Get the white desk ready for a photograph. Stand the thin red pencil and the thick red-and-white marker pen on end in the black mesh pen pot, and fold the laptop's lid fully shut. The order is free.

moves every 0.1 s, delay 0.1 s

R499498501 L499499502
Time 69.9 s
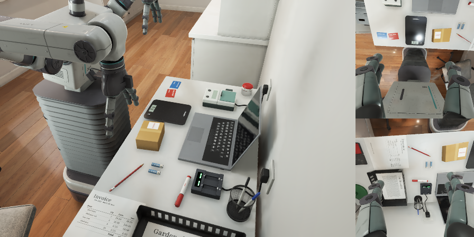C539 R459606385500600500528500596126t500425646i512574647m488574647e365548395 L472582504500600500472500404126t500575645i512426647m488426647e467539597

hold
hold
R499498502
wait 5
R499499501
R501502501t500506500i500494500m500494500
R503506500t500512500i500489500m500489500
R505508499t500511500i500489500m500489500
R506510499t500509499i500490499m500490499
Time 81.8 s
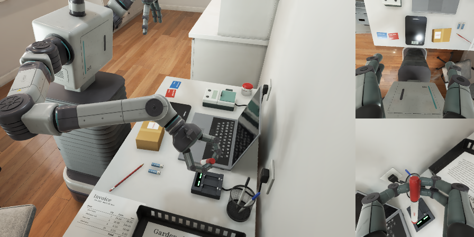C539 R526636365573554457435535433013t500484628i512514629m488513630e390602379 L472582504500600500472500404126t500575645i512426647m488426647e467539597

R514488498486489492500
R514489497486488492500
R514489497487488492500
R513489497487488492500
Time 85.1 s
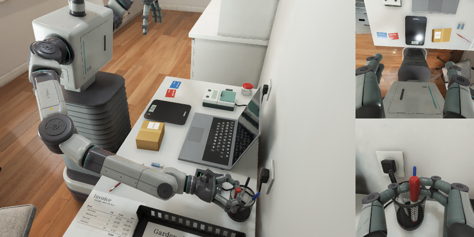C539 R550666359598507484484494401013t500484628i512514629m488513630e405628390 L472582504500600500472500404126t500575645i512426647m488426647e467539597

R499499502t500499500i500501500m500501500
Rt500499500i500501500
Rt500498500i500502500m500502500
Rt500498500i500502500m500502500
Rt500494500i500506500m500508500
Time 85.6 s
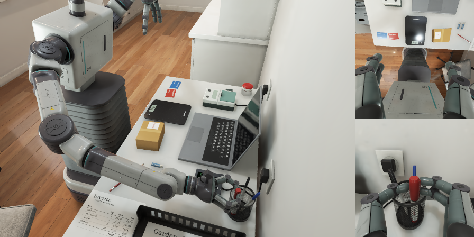C539 R549666359598507483484494401016t500482629i512516629m488515631e405628390 L472582504500600500472500404126t500575645i512426647m488426647e467539597

Rt500491501i500509501m500511500
Rm500509500
hold
hold
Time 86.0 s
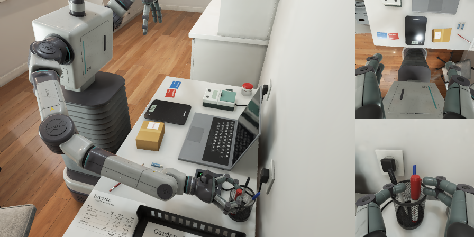C539 R550666359598507483484494401032t500474629i512523630m488524631e405628390 L472582504500600500472500404126t500575645i512426647m488426647e467539597

hold
hold
hold
hold
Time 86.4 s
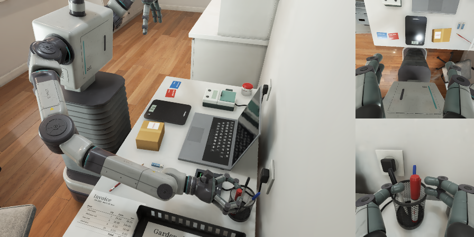C539 R550666359598507483484494401036t500472630i512525630m488526631e405628390 L472582504500600500472500404126t500575645i512426647m488426647e467539597

hold
hold
R493493503t500505500i500497501m500496500
R487487504t500507500i500496501m500495500
R476479505i500495500m500495500
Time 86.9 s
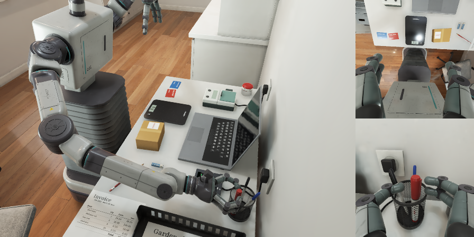C539 R549665360598507484484494401035t500473630i512525630m488525631e404628389 L472582504500600500472500404126t500575645i512426647m488426647e467539597

R468472507i500495500m500495500
R461467508i500495500m500495500
R459464509500499500500t500502500i500496500
R460464509t500502500
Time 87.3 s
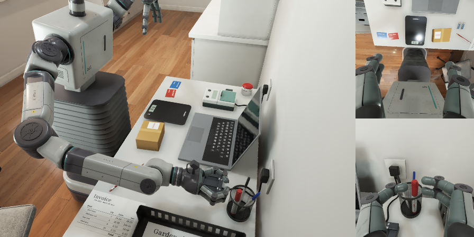C539 R536655361598508483483494402023t500479630i512519631m488519631e387627384 L472581504500600500472500404126t500575645i512426647m488426647e467539597

R465468509t500500499
R473476508t500502498i500497499m500497499 L500499501
R483484506t500500499i500499500m500499500
R492492504t500503499i500497499m500497499
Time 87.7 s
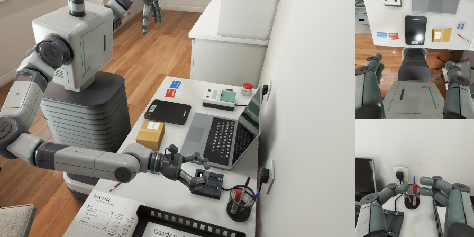C539 R522642364598508484484494401019t500481629i512516631m488517631e371624381 L472581504500600500473500404126t500575645i512426647m488426647e467539597

Rt500501501i500501500m500501500
hold
R499498502499500500500
hold
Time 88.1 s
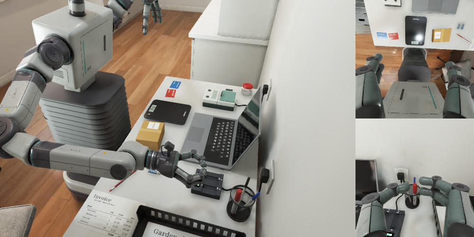C539 R520641364598508484484494401017t500482629i512516630m488516630e369623381 L472582504500600500472500404126t500575645i512426647m488426647e467539597

hold
R499498503501500500500
R499499504502500501500
R499500505504500502500
R499501507507500503500
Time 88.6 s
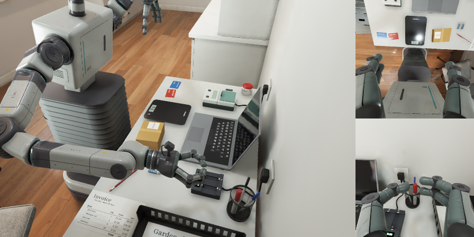C539 R520641365598509484484495401017t500482629i512516630m488517630e369623381 L472581504500600500472500404126t500575645i512426647m488426647e467539597

R499502509510501505500
R498503509512501506500
R497505510514502507500e504490497
R495506509515504509500e503489497
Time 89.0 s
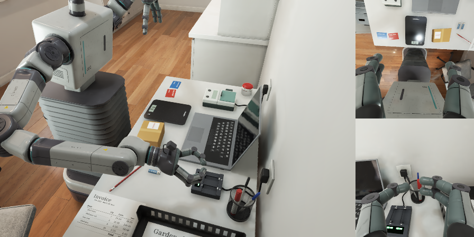C539 R520643367597517485484508402017t500482629i512516630m488517630e369619380 L472581504500600500472500404126t500575645i512426647m488426647e467539597

R492509510517505510500e502487497
R488509508519507511500e500484497
R483512506520509512500e499485498
R479512504521512513500e498485498
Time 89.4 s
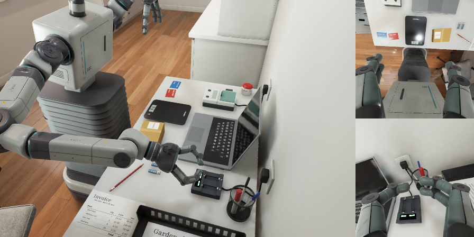C539 R517648370592535484474529408017t500482629i512516630m488517630e369613378 L472581504500600500472500404126t500575645i512426647m488426647e467540597

R474514502521514514500e497487499
R469516501522517514500e494488499
R465516500522519514500e492486499
R461517500522521514500e491489500
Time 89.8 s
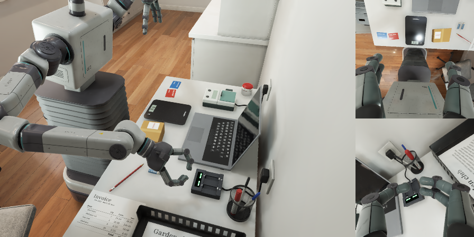C539 R506655370580557481449547428017t500482629i512516630m488517630e366606378 L472581504500600500472500404126t500575645i512426647m488426647e467539597

R457516500521524514500e490490500
R452517501521526515500e489492501
R452516503519526514500e488495501
R451516505518526514500
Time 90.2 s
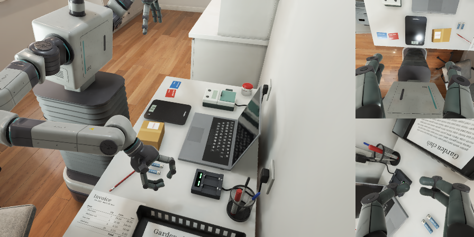C539 R488663370559578479420551467017t500482629i512516630m488517630e360601378 L472582504500600500472500404126t500575645i512426647m488426647e467539597

R452514508517526513500
R453513511516527513500
R456511513514525513500e491500503
R459509514513523512500e490506502 Le502503498
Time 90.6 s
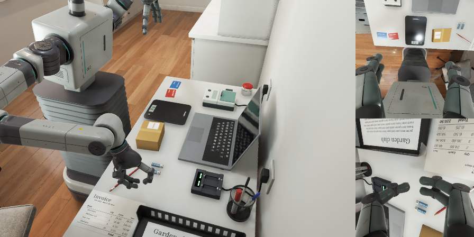C539 R466671372534592483408537513017t500482629i512516630m488517630e354599379 L472582504500600500472500404126t500575645i512426647m488426647e467539597

R462508516512521511500e491508504
R462506518512522511500e491508503 Le502501498
R467505518509519511500e494506503
R475502515507514509500e498504502
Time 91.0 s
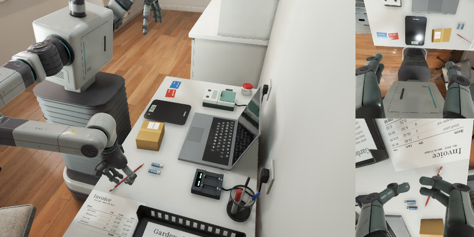C539 R450675379515599492413517547017t500482629i512516630m488517630e348602381 L472582504500600500472500404126t500575645i512426647m488426647e468540597

R480503513506511508500e498503501
R484501510504509506500e499504501
R489500508503507504500
R493499506502504503500
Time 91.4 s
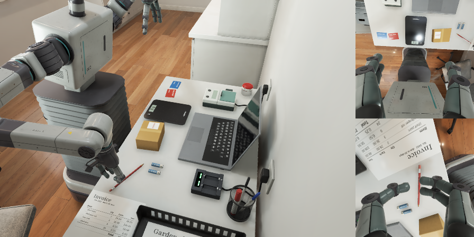C539 R440677384502600498422503562017t500482629i512516630m488517630e346604381 L472581504500600500472500404126t500575645i512426647m488426647e468540597

hold
hold
R499499501
hold
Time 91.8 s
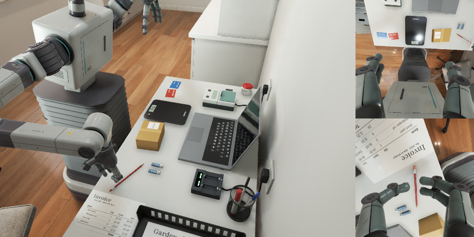C539 R439677385500600500424500565017t500482629i512516630m488517630e346604382 L472581504500600500472500404126t500575645i512426647m488426647e468540597

hold
R499502501
R499508501
R499517501
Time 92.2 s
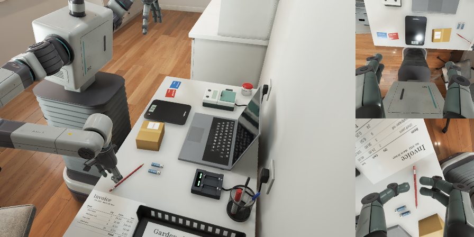C539 R438678385500600500424500565017t500482629i512516630m488517630e346604382 L472581504500600500472500404126t500575645i512426647m488426647e468540597

R499526500
R498529500
R498528500
R499521501
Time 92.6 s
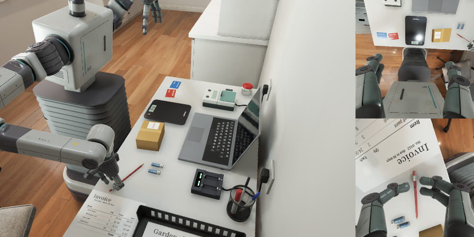C539 R438690385499600500424499565017t500482629i512516630m488517630e348603381 L472582504500600500472500404126t500575645i512426647m488426647e468540597

R499514501
R499507501
R499503501
hold
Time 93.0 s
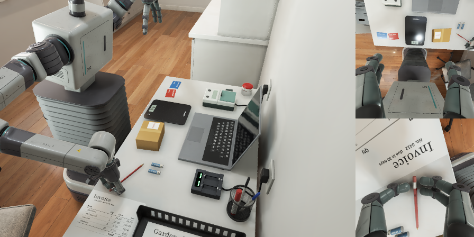C539 R438696385500600500424500565017t500482629i512516630m488517630e350603380 L472581504500600500472500404126t500575645i512426647m488426647e468540597

R499501501500501500500
Rt500504501i500496501m500496501
hold
Rt500504501i500496501m500496501
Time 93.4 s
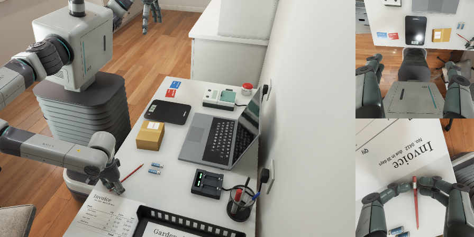C539 R438696385500600500425500566014t500484629i512515630m488515630e350603380 L472581504500600500472500404126t500575645i512426647m488426647e468540597

R499501501t500503500i500495500m500495500
Rt500503500i500495500m500495500
Rt500503500i500495500m500495500
Rt500503501i500496501m500496501
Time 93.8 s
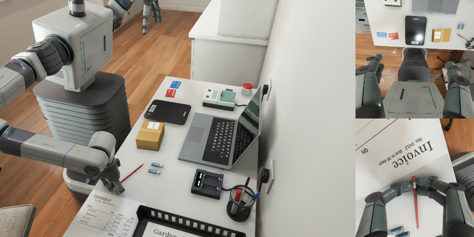C539 R438696385500600500425500566005t500488629i512510630m488510630e350603380 L472582504500600500472500404126t500575645i512426647m488426647e468540597

Rt500499500i500501500m500501500
Rt500500499i500500499m500499499
R499501501t500501499i500499499
Rt500502499m500498500
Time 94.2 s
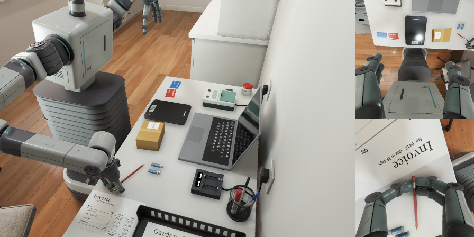C539 R438696385500600500425500566003t500488628i512509629m488509629e350603380 L472582504500600500472500404126t500575645i512426647m488426647e468540597

hold
hold
R499498501
R499495501
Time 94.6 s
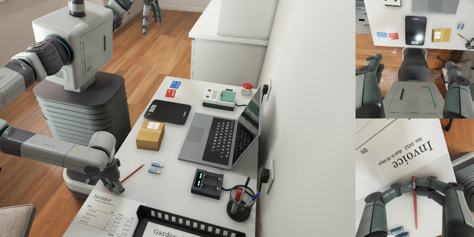C539 R438696385500600500425500566003t500488628i512508629m488508630e350603380 L472581504500600500472500404126t500575645i512426647m488426647e468540597

R499487501
R500478501i500498499
R504468500497498500500t500503499i500497499m500498499
R509462499495497501500
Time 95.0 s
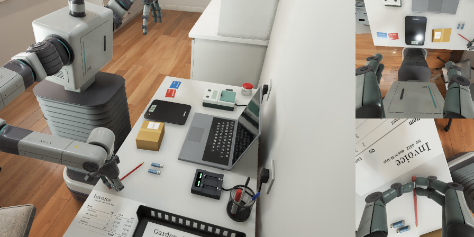C539 R438690385500600500425500566002t500489628i512508630m488508630e349603381 L472581504500600500472500404126t500575645i512426647m488426647e468540597

R517458498492496501500t500504499i500496499m500497499
R524455497488494502500t500504498i500496498m500496498
R528454496485492503500
R531454495483491503500t500505498i500495498
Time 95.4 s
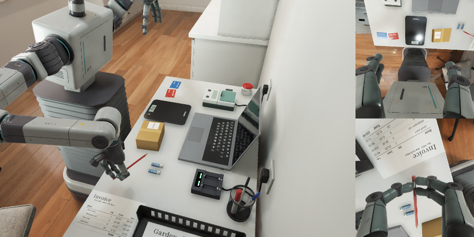C539 R446672383499599486420507559002t500489629i512508630m488508630e353601379 L472581504500600500472500404126t500575645i512426647m488426647e468540597

R531454495483491502500e537482494
R531454495483491502500e538479497
R531453494483491502500
R530456495483492503500
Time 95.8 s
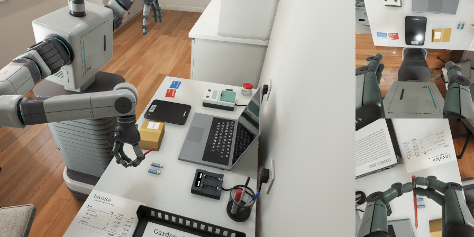C539 R460653380499593462412518545001t500489630i512508631m488508630e368594378 L472581504500600500472500404126t500575645i512426647m488426647e468540597

R533456495483492502500
R534461494483491502500
R537469493483491502500
R540475492483491502500
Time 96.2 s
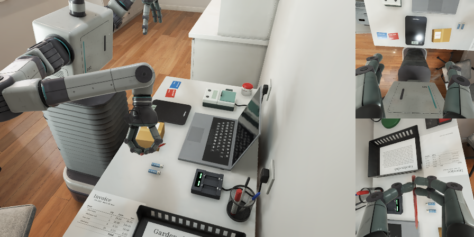C539 R475636376503581441407524528001t500489630i512508631m488508630e382586379 L472581504500600500472500404126t500575645i512426647m488426647e468540597

R544481492483491503500e541483514
R545485491483491503500e542484515
R547486491482491502500e540489517
R546487491483490501500e536491517
